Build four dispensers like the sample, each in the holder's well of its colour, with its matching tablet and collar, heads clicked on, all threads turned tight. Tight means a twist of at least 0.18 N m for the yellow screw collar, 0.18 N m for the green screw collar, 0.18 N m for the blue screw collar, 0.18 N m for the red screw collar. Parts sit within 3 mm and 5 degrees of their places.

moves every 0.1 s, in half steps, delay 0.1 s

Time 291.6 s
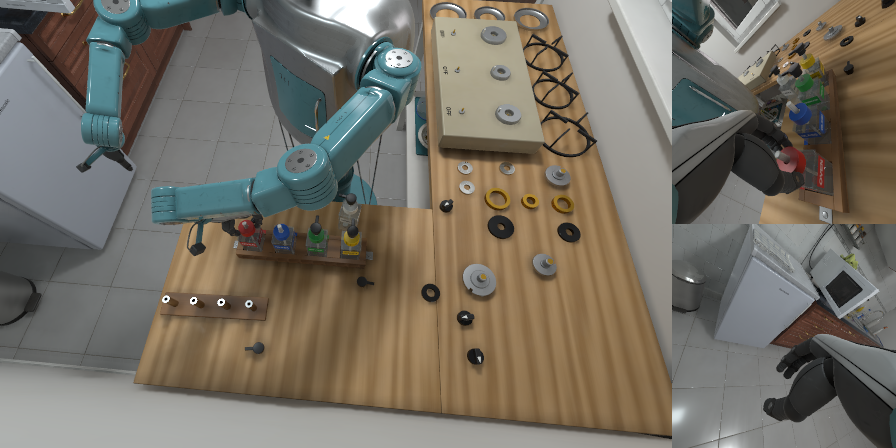C565 R350692387500600500427500568041t515518624i524575625m507575625e377622438 L444690336500600500417500444035t516480625i524429626m506429625e488625331

Lt500504500i500495500m500495500
Lt500510500i500491500m500490500
Lt500508500
Lt500504500
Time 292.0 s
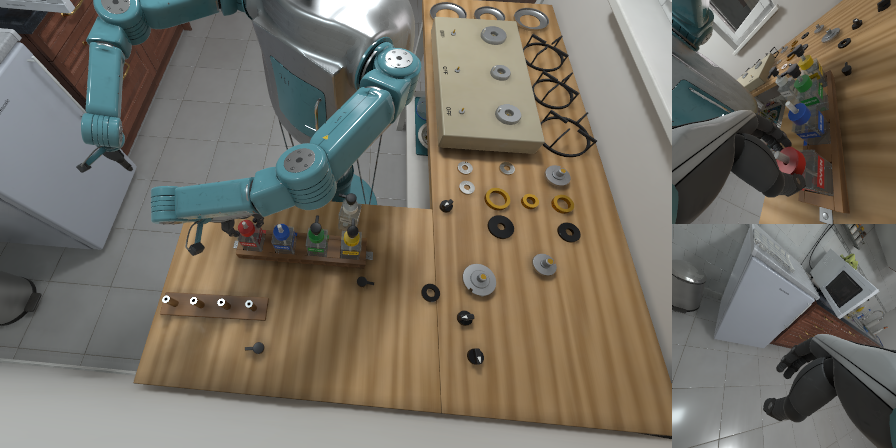C565 R350692387500600500427500568041t515518624i524575625m507575625e377622438 L444690336501600500416501446046t516484625i524423626m506424625e488626331

hold
L500500500500478502500
L498500498500448502500
L500500498500420500500
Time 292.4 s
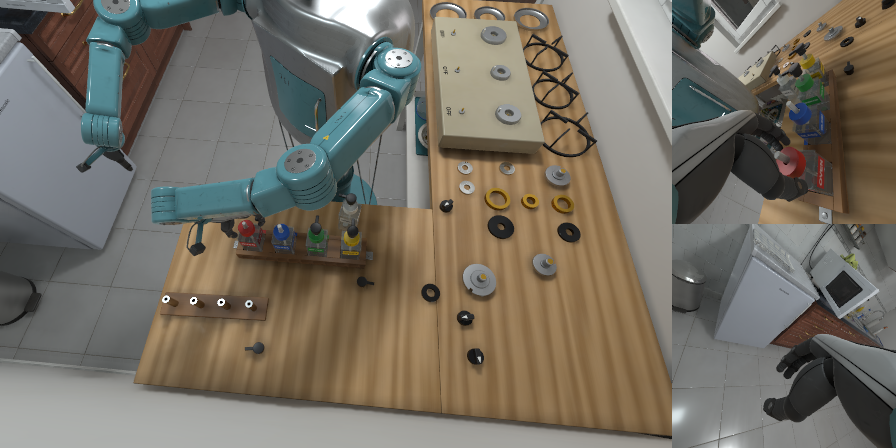C565 R350692387500600500427500568041t515518624i524575625m507575625e377622439 L444690336500600500420500441055t516488625i524419626m506418625e489626330

L500500500500400500500e564500464
L500500500500392500500
L500500500500388500500
L500500500500388500500t499500500e605490465
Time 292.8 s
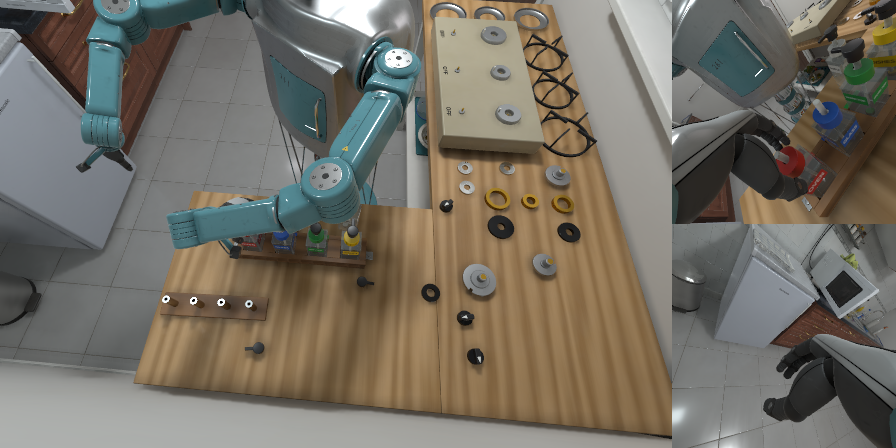C565 R350692387500600500427500568041t515518624i524575625m507575625e377622438 L444690336500600499476499403055t516488625i524419625m506418625e501627323

L500498498500388502500
L500498500500390502500e601472482
L502500500500392502500
L500500500502410502500
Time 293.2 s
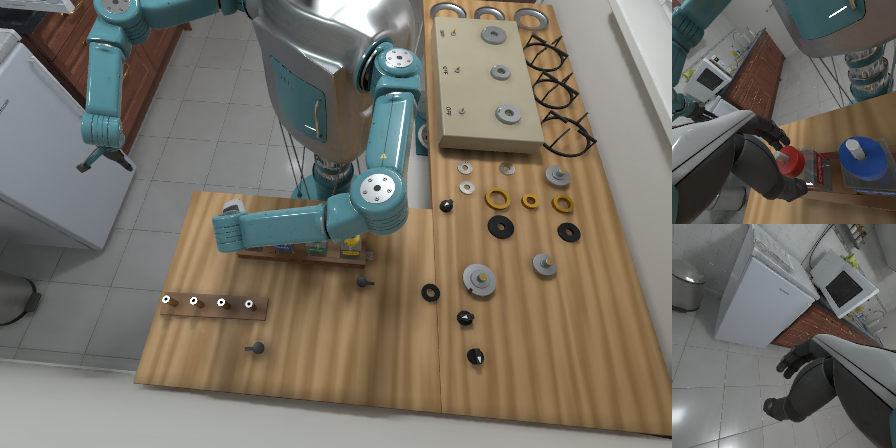C565 R350692387500600500427500568041t515518624i524575625m507575625e377622438 L444690335501600499548499412055t515488625i524419625m506418625e523623318

L500498502502432502500e534456502
L500500502500444502500
L500500500500448500500
L500500502502448500500e500466504
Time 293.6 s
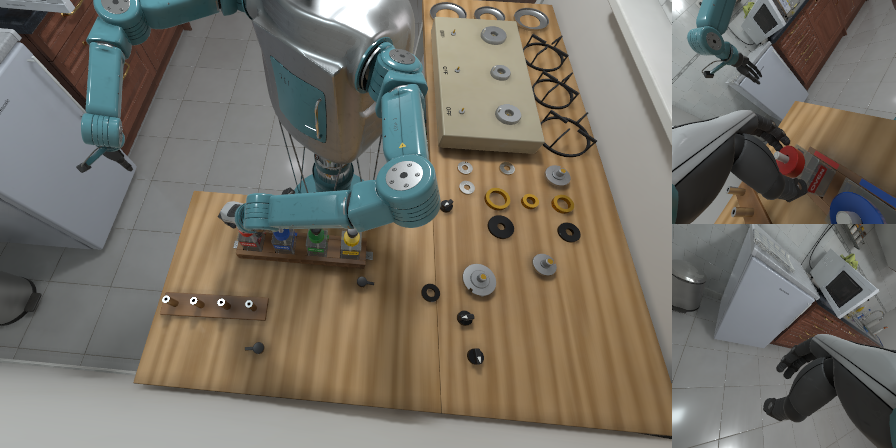C565 R350692387500600500427500568041t515518624i524575625m507575625e377622438 L444690335500600499592500460055t515488625i524419625m506418625e531614318

Re500500500 L502500502502448500500e508496501
Re500500500 L500500502500448500500e515528494
L498500500500448500500e517550492
L498500498500442500500e509562493
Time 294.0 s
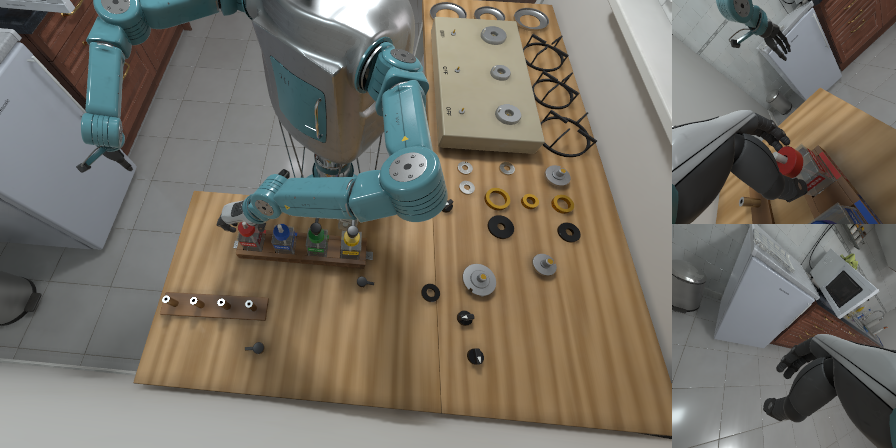C565 R350692387500600500427500568041t515518624i524575625m507575625e377622438 L445690336501600500600499497055t515488625i524419625m506418625e532613318

L500500496498420500500e489560495
L500500498498398500500
L498498500500388502500
L498500500500386500500e401518512
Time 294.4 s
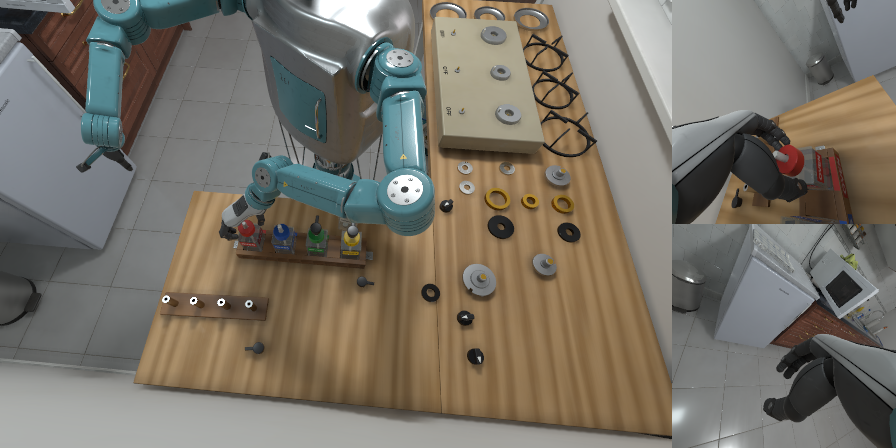C565 R351692387500600500427500568041t515518624i524575625m507575625e377622439 L445690336501600500585499553055t515488625i524419625m506418625e529624317

L498500500500386498500e390504521
L500500500498388498500e393504529
L500500502498388498500e396484537
L500504502500392498500t500497500i500503500m500503500e404454542
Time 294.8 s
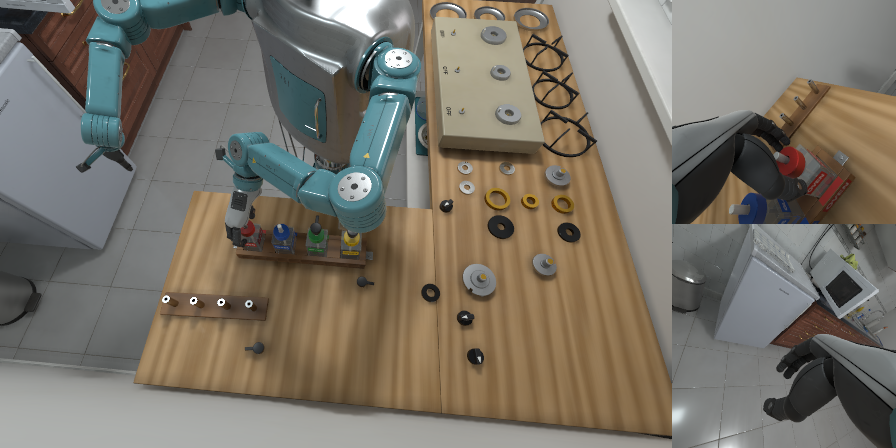C565 R350692387500600500427500568041t515518624i524575625m507575625e377622438 L444690335499600500517500599055t515488625i524419625m506418625e508627321

L498500500500408498500t500496500i500502500m500502500e426444539
L500498500498430498500t501489499i500505500m500505500e447458532
L502498500500460498500t500496500i500504500m500504500
L500498498500484500500t500493500i500509500m500509500
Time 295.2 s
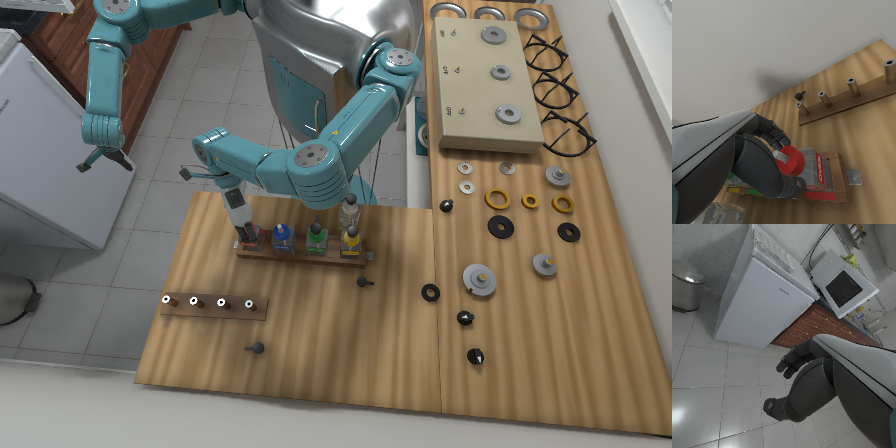C565 R350692387500600500427500568041t515518624i524575625m507575625e377622438 L444690336500600500451500587047t515483624i524421626m506421625e492618329

L500500500500494500500t500494500i500508500m500508500
L500500500500496500500t500490498i500505499m500504499
Lt501481495i499508498m500506497
L500502500500498500500t502474492i498512497m500510496
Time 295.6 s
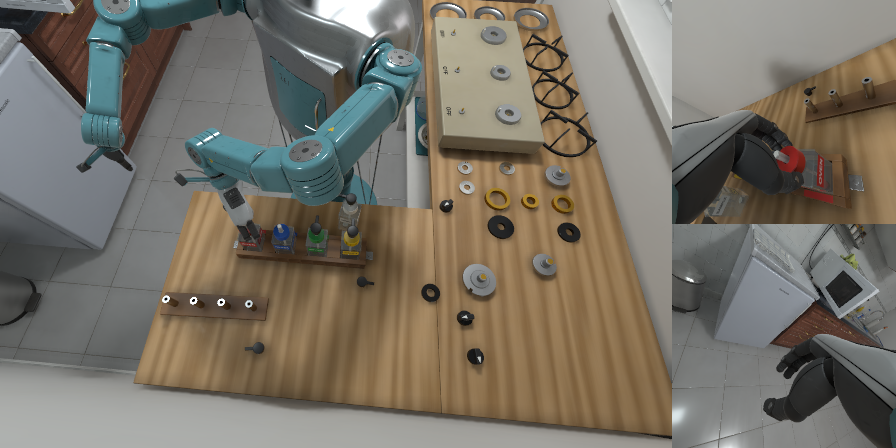C565 R350692387500600500427500568041t515518624i524575625m507575625e377622439 L444690336500600500443500582034t515478624i524428626m506429625e491618329

Lt502477493
Lt503477493i498514496m499512496
L500500500500508500500
L500500500500532500500i499514497e511486495
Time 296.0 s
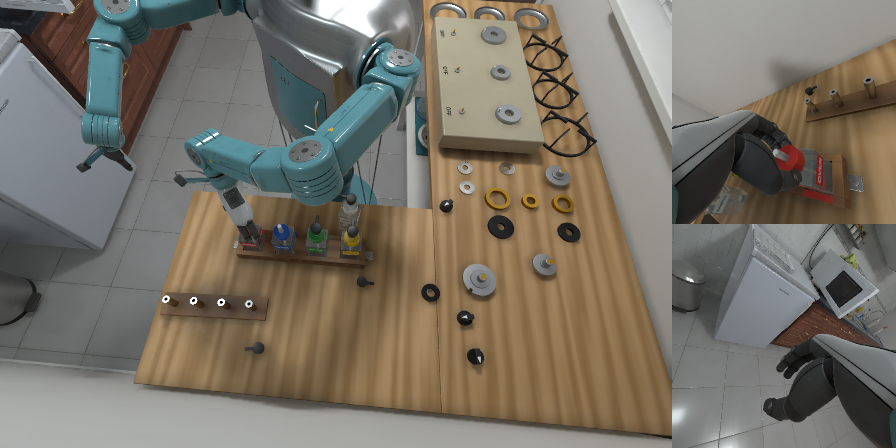C565 R350692387500600500427500568041t515518624i524575625m507575625e377622439 L444690336500600500442500582031t515475624i524428625m506429624e491618329

L500500500500558500500
L500500500500586500500e544474479
L500500498500604500500
L500500498502610500500e577470471
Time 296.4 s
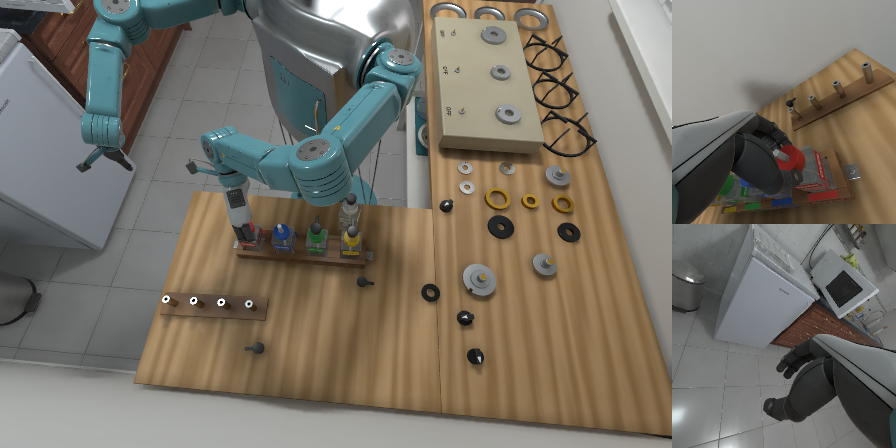C565 R350692387500600500427500568041t515518624i524575625m507575625e377622439 L444690336500600500480500598031t516476624i524428625m506430624e496614327

L500502500502612500500
L502502500500612500500t501476493m500510497e594486475
L502502500500612500500
L500502500502612500500e589490487
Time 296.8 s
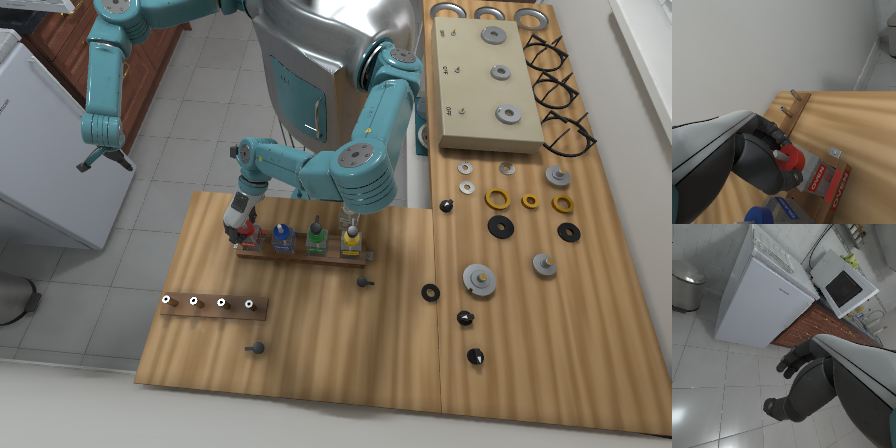C565 R350692387500600500427500568041t515518624i524575625m507575625e377622438 L444691335500600500559500580031t516476624i524428625m506430624e514610321

L500500500502604500500e558478499
L500500500500574502500
L498500500500544502500
L498500500502530500500e489472509
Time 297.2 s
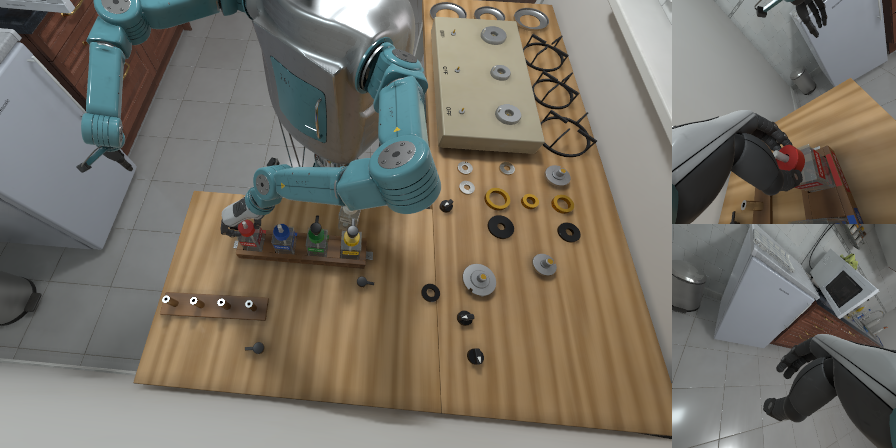C565 R351692387500600500427500568041t515518624i524575625m507575625e377622438 L444691335501600499597500526031t515476624i524428625m506430624e528606320

L500500502502528500500
L500502502500528500500
L500502500500528498500e472466515
L500502500500528498500e479478511
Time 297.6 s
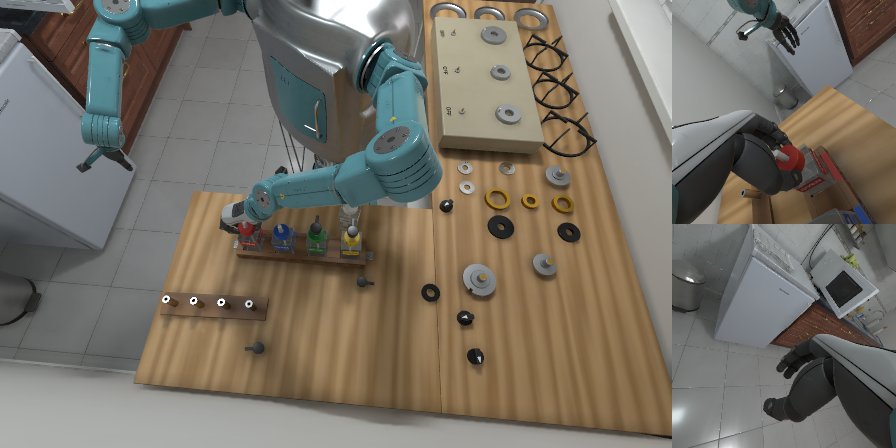C565 R350692387500600500427500568041t515518624i524575625m507575625e377622439 L444691336500600500600500499031t515476624i524429625m506430624e525600322

L498502498498528500500e502510496
L498502500500534500500
L500500502500542500500e545588469
L502502500500544500500
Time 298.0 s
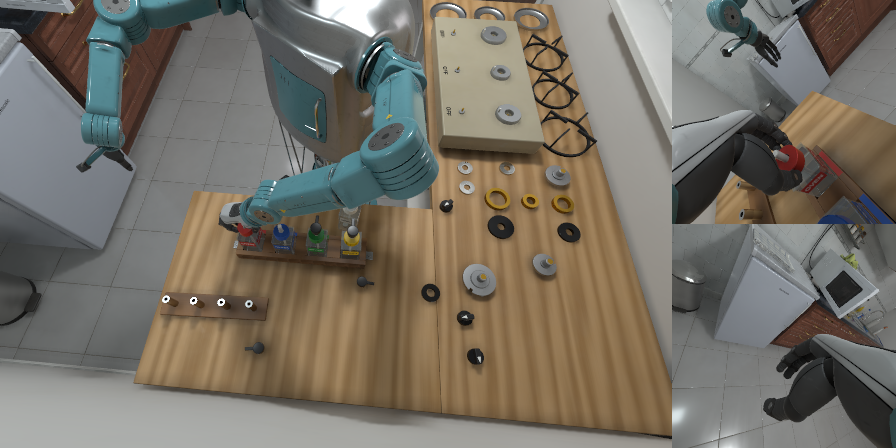C565 R350692387500600500427500568041t515518624i524575625m507575625e377622438 L444691335500600499597500477031t515476624i524429625m506430624e525602321

L502502500500544500500e518576486
L500500502500546500500e509572491
L500502498500566500500
L502502498500592500500
